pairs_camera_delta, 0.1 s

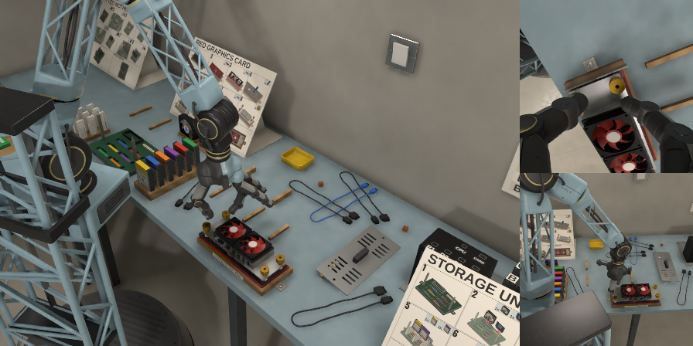R -102 97 1330, 0 79 61, 95 -19 25, 40, tips 0 -35 176, 30 125 156, 0 28 178, -30 125 156. Base. Camera 983, 0 -79 -61

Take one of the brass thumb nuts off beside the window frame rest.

position x=+1 y=-2 z=+4 rotation rx=+0.0 ry=+5.1 rz=+3.9 grip=-9 thumb thumb_x=+0 thumb_y=+6 thumb_z=+0 index index_x=+0 index_y=+0 index_z=+0 middle middle_x=+0 middle_y=-4 middle_z=+0 ring ring_x=+0 ring_y=+0 ring_z=+0
